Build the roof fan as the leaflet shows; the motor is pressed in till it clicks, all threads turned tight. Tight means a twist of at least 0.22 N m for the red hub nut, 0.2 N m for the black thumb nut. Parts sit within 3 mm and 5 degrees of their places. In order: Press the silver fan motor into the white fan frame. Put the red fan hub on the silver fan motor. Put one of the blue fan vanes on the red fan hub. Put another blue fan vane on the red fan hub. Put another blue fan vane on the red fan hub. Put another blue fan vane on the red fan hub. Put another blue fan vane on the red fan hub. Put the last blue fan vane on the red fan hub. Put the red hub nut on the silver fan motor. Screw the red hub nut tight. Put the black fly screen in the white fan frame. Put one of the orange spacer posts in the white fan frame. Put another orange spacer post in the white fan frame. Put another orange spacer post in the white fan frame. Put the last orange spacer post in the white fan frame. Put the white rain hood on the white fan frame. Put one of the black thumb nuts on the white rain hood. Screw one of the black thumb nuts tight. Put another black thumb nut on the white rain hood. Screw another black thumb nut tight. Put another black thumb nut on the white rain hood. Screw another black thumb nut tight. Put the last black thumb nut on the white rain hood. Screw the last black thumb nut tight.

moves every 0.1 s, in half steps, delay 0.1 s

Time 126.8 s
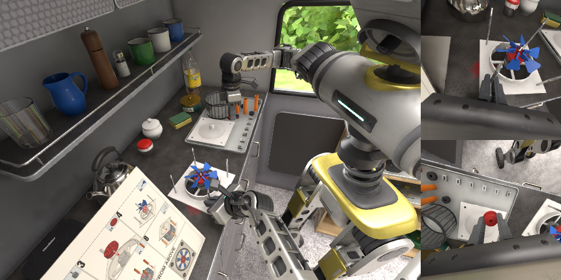C541 R508625428500600500512500401025e565585470 L483647346441564549564500577005e536600251

R493510487500494500500
R488520471500488500500
R480534453500482500500
R475542442498478500500
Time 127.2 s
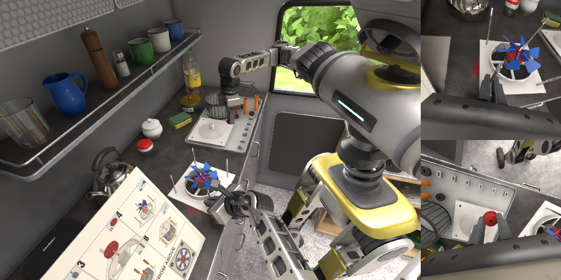C541 R506628423500600500518500402025e561582471 L483647346441564549564500577005e536600251

R475538444498480500500
R478532450500482500500e393368473
R478528450498480500500
R471518436498476500500
